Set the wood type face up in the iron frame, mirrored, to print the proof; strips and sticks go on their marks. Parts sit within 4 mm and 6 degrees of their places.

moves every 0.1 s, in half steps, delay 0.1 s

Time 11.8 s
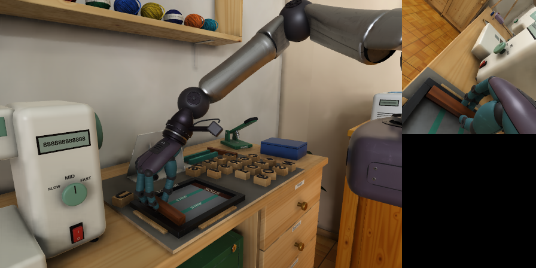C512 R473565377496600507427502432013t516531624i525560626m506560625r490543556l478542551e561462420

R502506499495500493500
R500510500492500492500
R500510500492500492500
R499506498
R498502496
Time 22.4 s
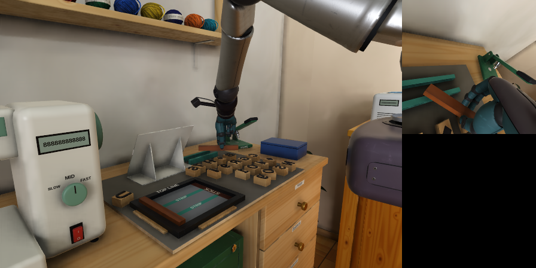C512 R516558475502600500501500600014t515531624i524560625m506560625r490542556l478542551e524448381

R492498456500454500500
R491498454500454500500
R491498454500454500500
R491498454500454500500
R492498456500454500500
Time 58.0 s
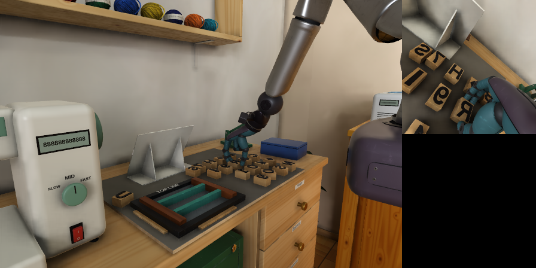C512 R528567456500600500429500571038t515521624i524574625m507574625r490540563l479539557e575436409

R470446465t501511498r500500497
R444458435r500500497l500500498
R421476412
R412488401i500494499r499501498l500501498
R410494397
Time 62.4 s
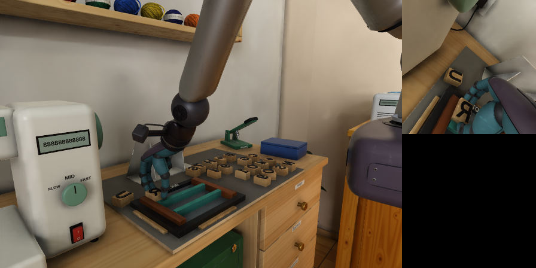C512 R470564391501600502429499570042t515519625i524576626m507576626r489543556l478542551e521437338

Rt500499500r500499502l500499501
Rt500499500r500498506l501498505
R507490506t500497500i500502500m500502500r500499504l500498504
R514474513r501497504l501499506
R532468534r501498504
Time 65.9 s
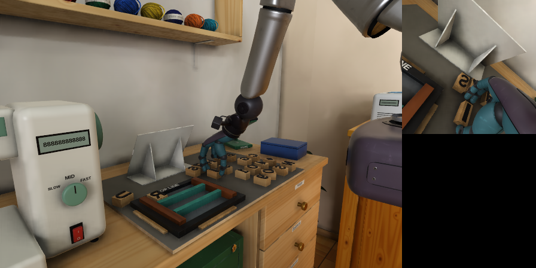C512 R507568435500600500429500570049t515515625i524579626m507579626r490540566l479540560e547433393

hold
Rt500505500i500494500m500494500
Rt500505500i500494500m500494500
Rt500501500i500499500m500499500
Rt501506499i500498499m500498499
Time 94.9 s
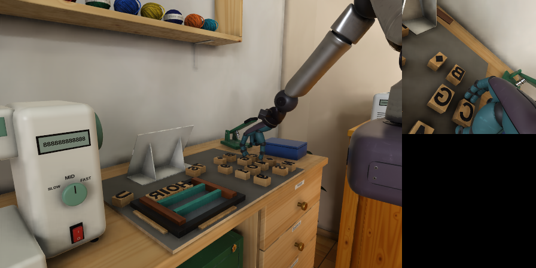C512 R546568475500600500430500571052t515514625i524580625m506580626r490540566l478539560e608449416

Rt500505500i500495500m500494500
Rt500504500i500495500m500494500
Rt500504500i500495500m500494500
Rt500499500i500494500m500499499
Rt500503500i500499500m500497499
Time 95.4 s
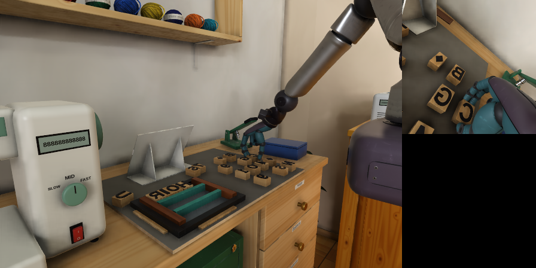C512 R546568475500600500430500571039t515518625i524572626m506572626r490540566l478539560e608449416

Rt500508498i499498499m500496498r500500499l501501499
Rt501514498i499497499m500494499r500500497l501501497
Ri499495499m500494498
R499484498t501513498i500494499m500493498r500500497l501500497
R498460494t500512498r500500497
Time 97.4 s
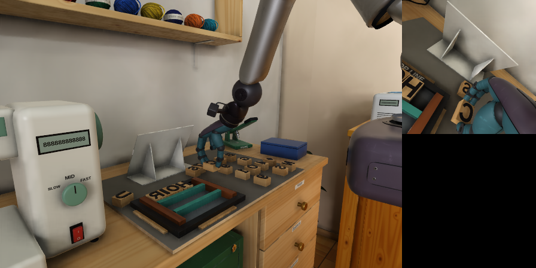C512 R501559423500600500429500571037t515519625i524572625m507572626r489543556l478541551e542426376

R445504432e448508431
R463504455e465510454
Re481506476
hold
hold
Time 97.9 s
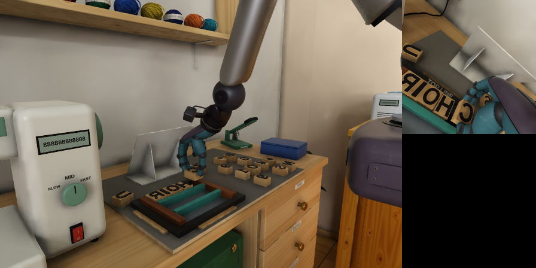C512 R491559412501600500429500571037t515519625i524572625m507572626r489543556l478541551e535427366

hold
R502500499
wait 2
R501502502502498499500
R501506502504498498500
R501512502
R502512499
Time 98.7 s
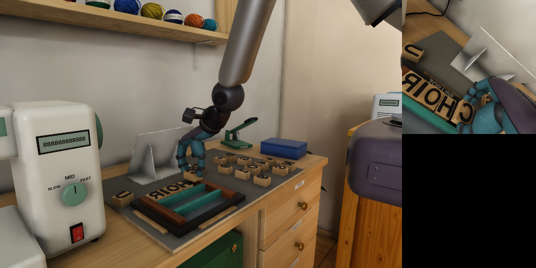C512 R491560412501600501429500570037t515519625i524572625m507572626r489543556l478541551e533428366

hold
R502504499
R501500497
R498500496
R498498496
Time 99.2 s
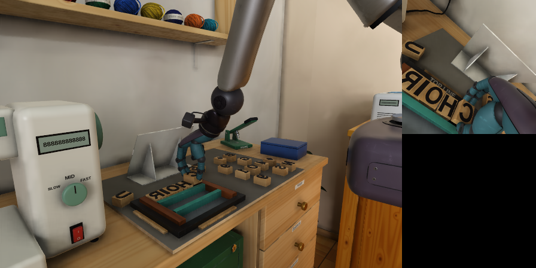C512 R490562412501600502429500570037t515519625i524572625m507572626r489543556l478541551e532429366

R498498496
R501500497
R502506499
R502516499
R502518499
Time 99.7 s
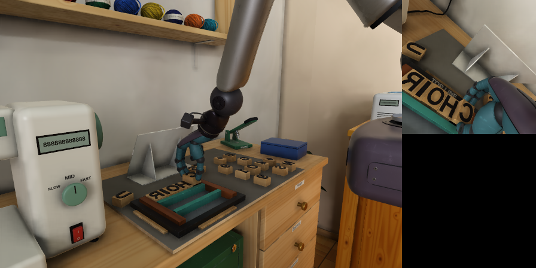C512 R490563411501600502429500570037t515519625i524572625m507572626r489543556l478541551e531430366

R501512502
hold
hold
hold
hold
hold
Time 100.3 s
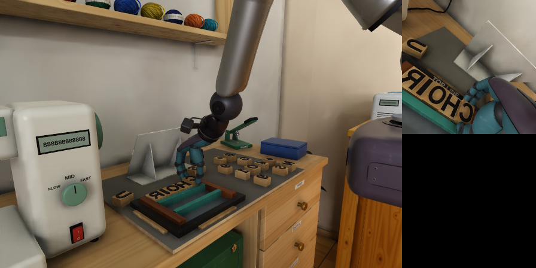C512 R490565412501600502429500570037t515519625i524572625m507572626r489543556l478541551e530431366

R503498501
R505498502
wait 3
Rt501509498i499496499m499495499
Rt500503500i500499500m500498500
Rt500499500i500501500m500501500
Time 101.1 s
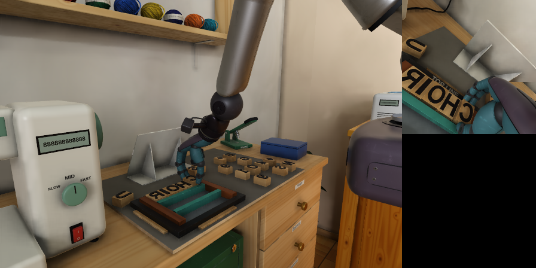C512 R490565412501600502429500570038t516519624i524572625m506572626r489543556l478541551e530431367

Rt500497500i500503500m500503500
Rt500497500i500504500m500504500
hold
Rt499500500i500502500m500503500r500499502l500499501
Rt500501500r500498506l501498505
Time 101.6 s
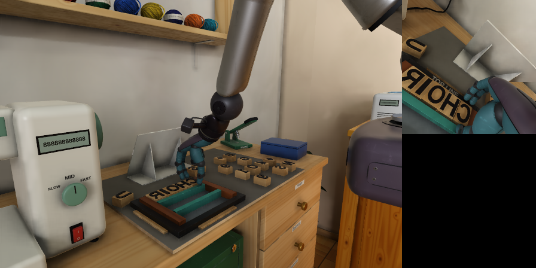C512 R490565412501600502429500570046t515515625i524576625m506576626r489543556l478541551e530431367

R510488502t500498500i500504500m500504499r500499504l501499504
R524472509r501497504
R550466520r501498504l500500502
R583476532498500501500
R610490542l500500502
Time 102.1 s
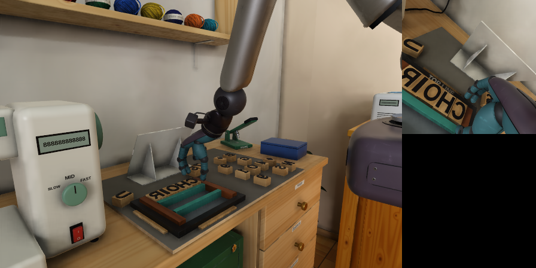C512 R495561414501600502429500570051t515514625i524580625m506580625r491539563l478540556e537427370

R623496547r500500502l500500502
R628498549r499501502l501499503
R628498549e585490570
R628500549e587494565
R627500548498500501500e591496561
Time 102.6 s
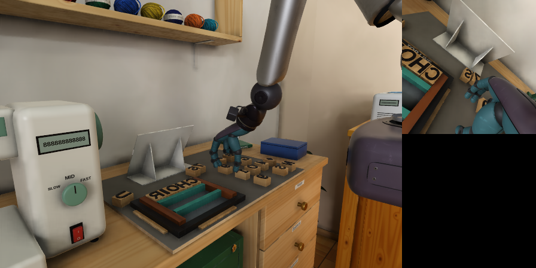C512 R521560424501600501429500570052t515513625i524580625m506580625r490540566l479539559e555424386

R628500550e598498556
R628500550e602500550
R627500548499502503500e601502542
R625500547
R606506539
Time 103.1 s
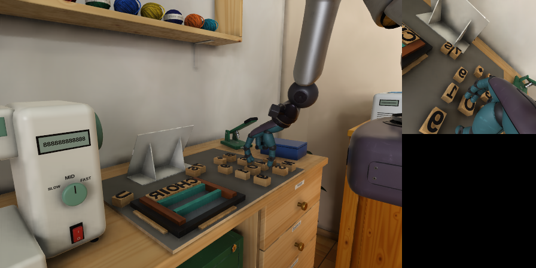C512 R551560436500600500429499570052t515513625i524580625m506580625r490540566l479539560e576424397

R580520529
R549524518
R525518507
hold
hold
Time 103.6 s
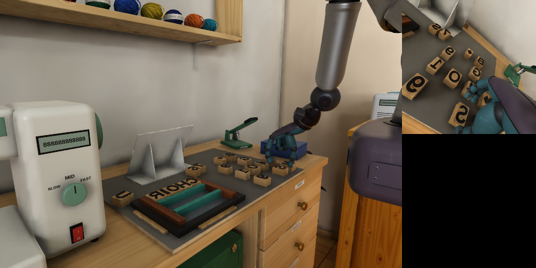C512 R562564440499600500429500571052t515513625i524580625m506580625r490540566l479539560e583427402

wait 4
R499498498
hold
hold
R498514496
R498528496
R498528496
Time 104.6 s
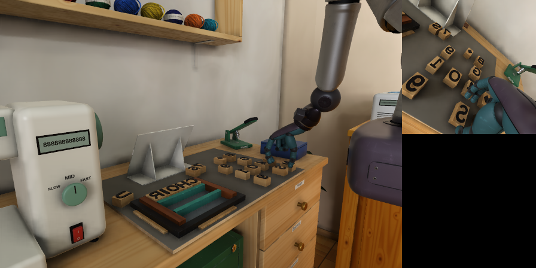C512 R561565440500600500429500571052t515513625i524580625m506580625r490540566l479539560e582429403

hold
hold
hold
Rt500505500i500495500m500495500
hold
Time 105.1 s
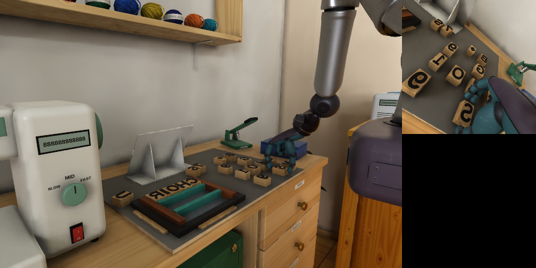C512 R561568440500600500429500571050t515514625i524579625m506579625r490540566l479539560e581430405

Rt500505500i500495500m500495500
Rt500504500i500495500m500495500
Rt500504500i500495500m500495500
Rt500499500i500498500m500499500
Rt500505499
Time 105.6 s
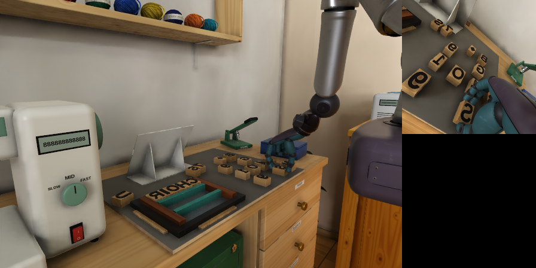C512 R561568440500600500429500571040t515518625i524573626m506573625r490540566l479539560e581430405

Rt500510498i499497499m500498499r500500497l500500498
R501494497t501513498i499495499m500495499l501500497
R498474496t501511498i499494499r500500497
R492454492t501511498i499493499m500493498r500500497l501501497
R468448477r500500497
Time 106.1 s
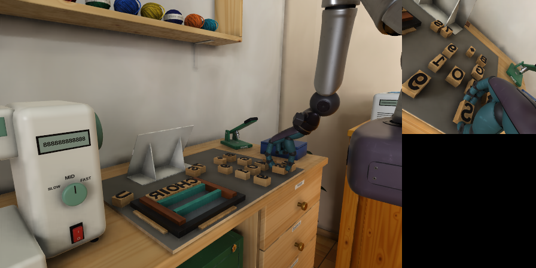C512 R561564440499600500429499571038t515520624i524573625m507573625r490540562l479539556e582427402

R438456457r500500497l500500498
R411474440t501512498m499495499r500501497l500500498
R401486432
R398496429i500494499r500501497l500501498
R395498428
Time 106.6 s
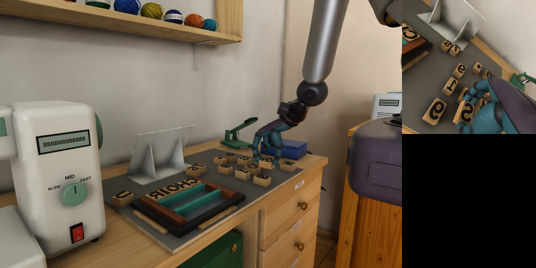C512 R543559428500600500429500571038t515520624i523573625m506573625r490541558l479540553e570422392

R395500428
R395498428r500501499l500501499
R396498425
R398498424
R399498422r500501499
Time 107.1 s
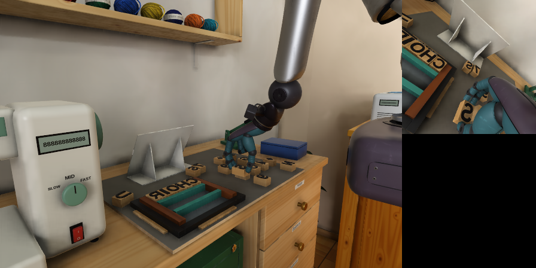C512 R520559413500600500429500570038t515520624i524573625m506573625r490542557l478541551e551421379

R401498421
R402500418
R402500418e437510399
R402498418e443514392
R402496420e450516389
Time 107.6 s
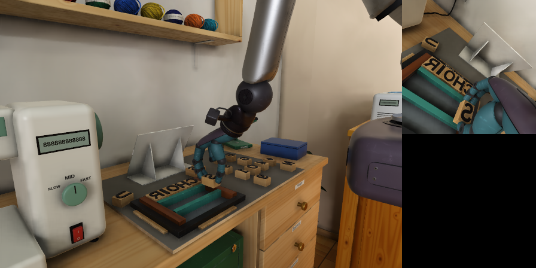C512 R498559395500600500429500571038t515520624i524573625m506573625r490543556l478541551e537423359

R405498421e456520388
R412498427e464524391
R428502439e471526408
R450504454e479524431
R472504475e485516461
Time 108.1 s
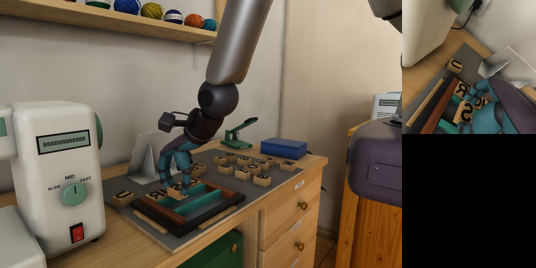C512 R480559380500600500429500571038t515520624i524572625m506573625r490543556l478541551e529428337

Re492508482
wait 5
R504500500
hold
R505498502
hold
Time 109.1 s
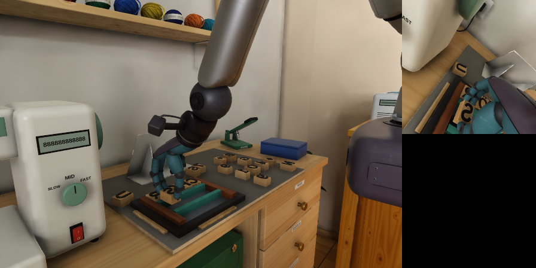C512 R479560380500600500429500571038t515520624i524572625m506573625r490543556l478541551e528429336

hold
hold
R501502497502500499500
R498504494503500497500
R498512494
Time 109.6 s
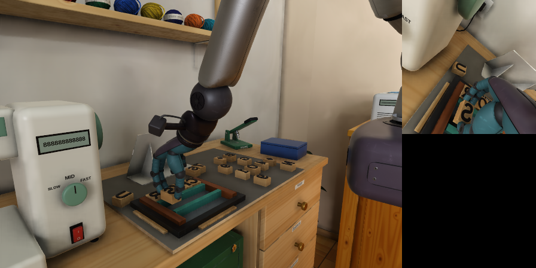C512 R479560380501600501429500571038t515520624i524572625m506573625r490543556l478541551e528429334

R498518496
R502522499
R503522501
R499514503
R495508504
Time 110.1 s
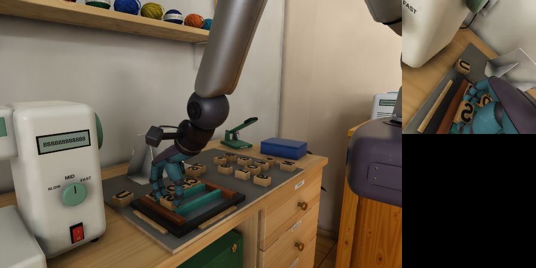C512 R479564379502600502429500571038t515520624i524572625m506573625r490543556l478541551e525432334

hold
hold
hold
R502496499t501509499i499495499
Rt500503500i500498500m500498500
Rt500499500i500501500m500501500
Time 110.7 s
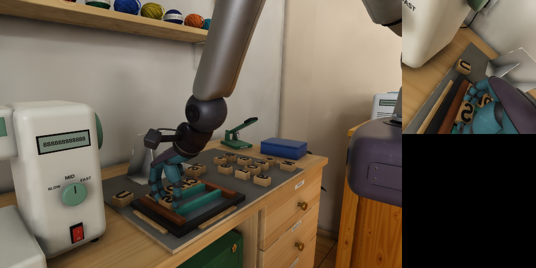C512 R478565380502600502429500571038t515520624i524572625m506573625r490543556l478541551e524433334

Rt500497500i500503500m500504500
R503498501i500503500
hold
Ri500502500r500498503l500499503
Rr500498506
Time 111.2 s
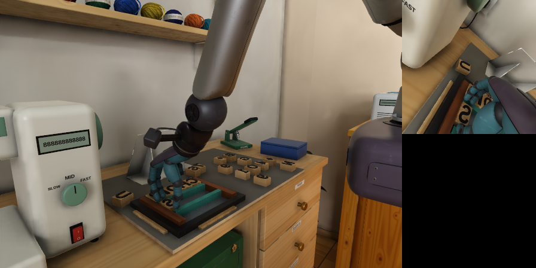C512 R478565380502600502429500571045t515516625i524576626m506577625r490542557l478541552e524433334

R508490508t500498500i500503500m500502500r500498506l501498504
R517474519i500502500r500500502l501499504
R534468544r500500502l501499504
R554476575r500500502l500500503
R570490598498502501500
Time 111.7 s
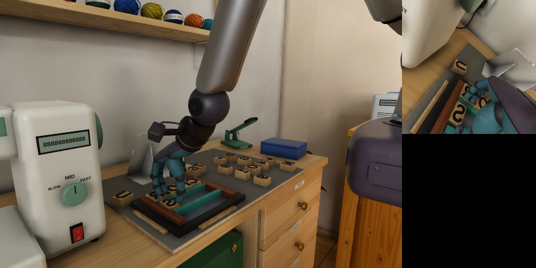C512 R481561384502600502429500570049t515515625i524579626m506578625r490540563l479539558e528428342

R578496610r500500502l500500501
R581498613r500500502
R581498613
R581498613
R581498613
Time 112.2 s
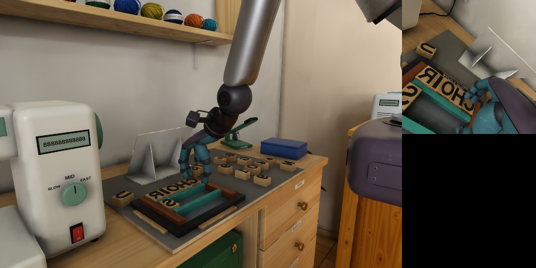C512 R497560408501600501430500571049t515515625i524579626m506579625r490540566l479539559e539425371

R581498613499502503500
R584498614
R584500614
R584498614
R582500615
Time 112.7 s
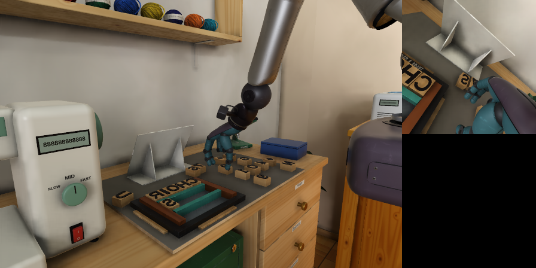C512 R514560432500600500430500571049t515515625i524579626m506579625r490540566l479539559e558427393

R584498614500502500500
R581500613
R580498609
R569506594
R555518572
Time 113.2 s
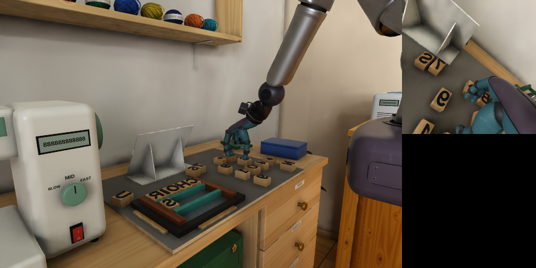C512 R531561457501600500430500572049t515515625i524579626m506579625r490540566l479539559e584433408

R534522544
R517516519
hold
hold
hold
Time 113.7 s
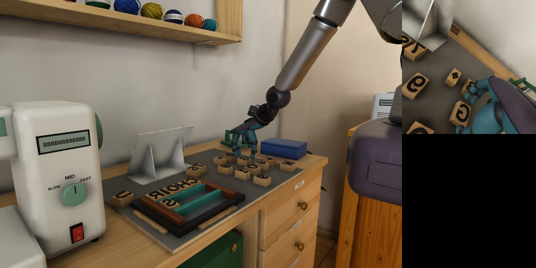C512 R537564464500600500431500572049t515515625i524579626m506579625r490540566l479539559e591438412

hold
R499498498
R497498497
hold
hold
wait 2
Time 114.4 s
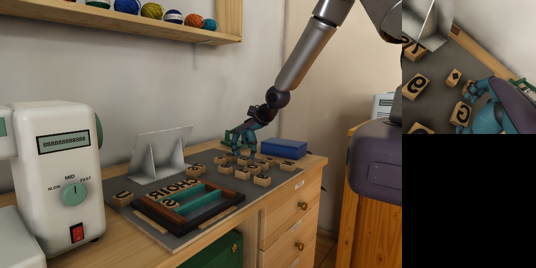C512 R536564464500600500431500572049t515515625i524579626m506579625r490540566l479539559e590438412

R503506501498498501500
R503514503498496501500
R503520503
R503520501
R499514498
hold
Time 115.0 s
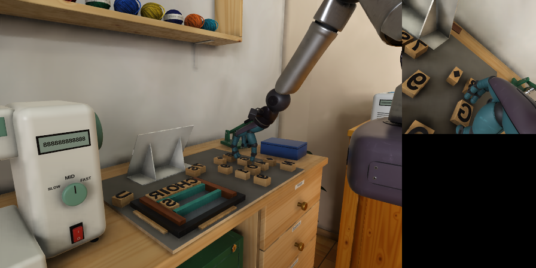C512 R536567465500600499429501571049t515515625i524579626m506579625r490540566l479539559e592441414

R501502497
hold
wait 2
Rt500505500i500494500m500495500
hold
Rt500505500i500494500m500495500
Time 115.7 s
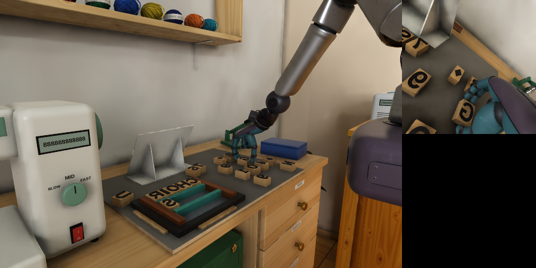C512 R537568465500600499429500571044t515517625i524575626m506576625r490540566l479539559e592441414

Rt500505500i500494500m500495500
Rt500500499i500499500m500495500
Rt501504499i500498499m500499499
Rt501510499i499496499m500498499r500500498l500500498
Rt501514498i499494499m500497498r500500497l501500497
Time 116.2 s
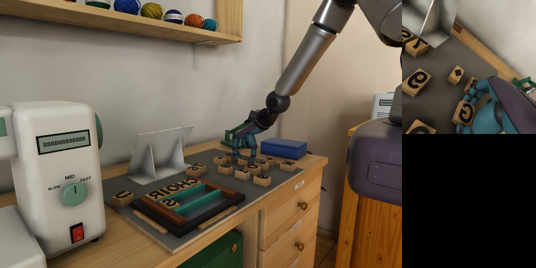C512 R537568465500600499429500571039t515518624i524572625m506572625r490540566l479539559e592441414

R499494498m500495499
R498472496i499492499m500494499r500500497l501501497
R495450489r500500497
R477446462m500494498l500500498
R457456429r500500497l500500498
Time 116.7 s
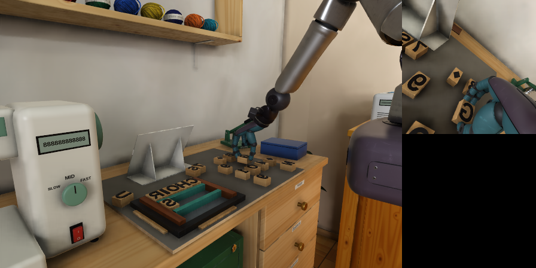C512 R536563464500600499429500571037t515520624i524572626m506572626r491540561l479540555e592437411

R437476403
R430488393
R428494389r499501498l500501498
R430496388
R430498388
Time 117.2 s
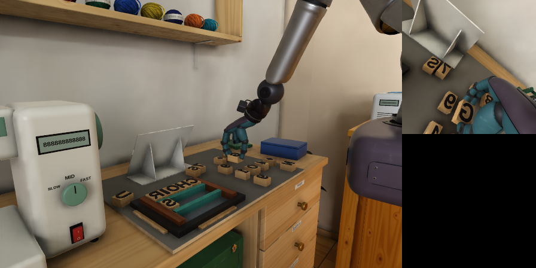C512 R522559443500600499429500571037t515519624i524572626m506572625r490541557l479540552e567426397

R430498388r500501499l500501499
R428498389500498500500
R428498387
R429498387r500502499
R429498387
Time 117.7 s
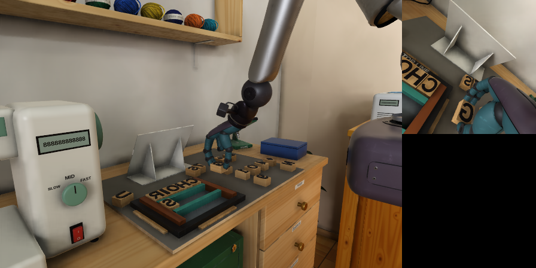C512 R507559419500600499429500570037t515519624i524572626m506572625r490542556l478542551e547424379

R429498387
R429500387
R431500390
R434500398
R447502416
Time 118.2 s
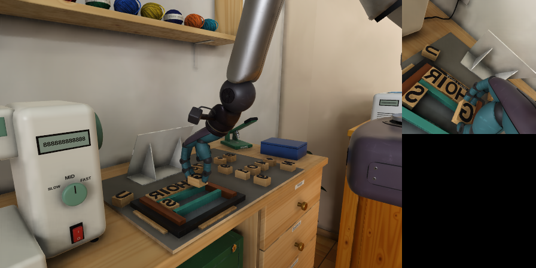C512 R490559393500600499429501570037t515519624i524572626m506572625r490543555l478542551e534424354

R462504438
R481504465
hold
hold
hold
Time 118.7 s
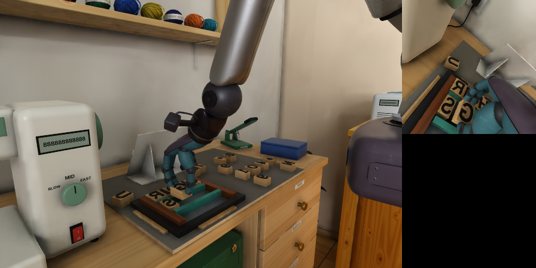C512 R485560385500600499429501570037t515519624i524572626m506572625r490543555l478542551e531426345

R502498499
hold
R500500500
R501502502502502499500
R499508503
R501516502500502500500
R501520502500502500500
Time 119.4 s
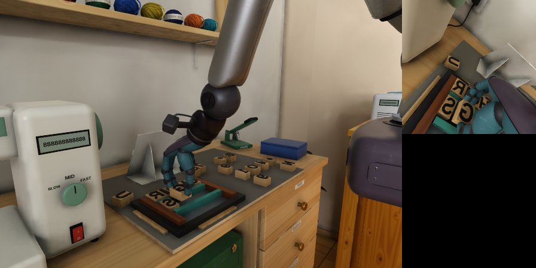C512 R484561385501600500429501571037t515519624i524572626m506572625r490543555l478542551e529428344

R503524501
R500520500t500512498i500493498m500495499
R497512499
R496502500
R496500500
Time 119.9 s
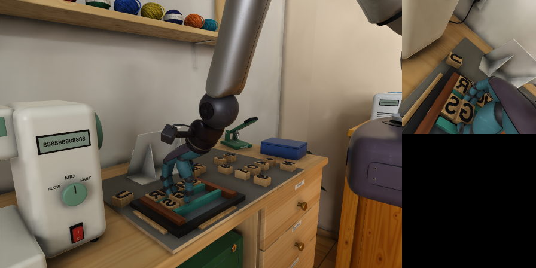C512 R483565385501600500430501571037t514519624i524571625m506572625r490543555l478542551e526430345

R496498502
hold
hold
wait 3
Rt501506499i500497499m500497499
R502496499t501500500i500500501m500500501
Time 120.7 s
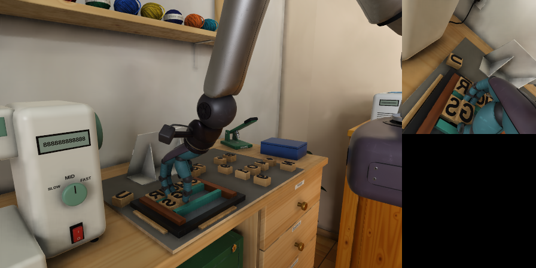C512 R483565385501600500430501571037t514519624i524571625m506572625r490543555l478542551e526431345

Rt500498500i500502500m500502500
Rt500497500i500504500m500504500
hold
Rt500499500i500503500m500503500r500499501l500500501
Rt501500500r500498504l500499503
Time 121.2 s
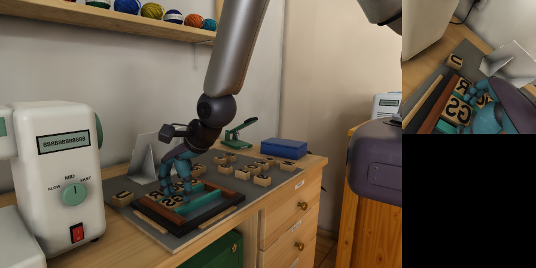C512 R483564385501600500430501571045t514516624i525575625m506576626r490543556l478542551e526430344

Rt501501500i499501500l501497504
Rr500499507l501498505
Rr500499505l500499503
R503500503r500500504l500500502
Rl500500502
